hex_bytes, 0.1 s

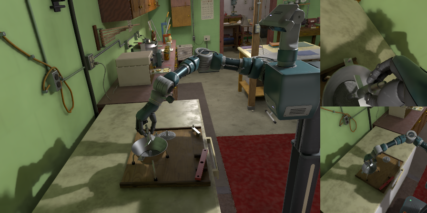R -107 536 923, 0 100 -1, -91 0 -41, 16, tips 15 31 124, 24 61 125, 6 62 126, -10 43 56, -22 42 51. Base. Camera 739, -4 41 91, 100 10 0

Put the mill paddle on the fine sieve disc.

7FA8008357E17F1801FC9800800800800800800800800800800800800800800800800800800
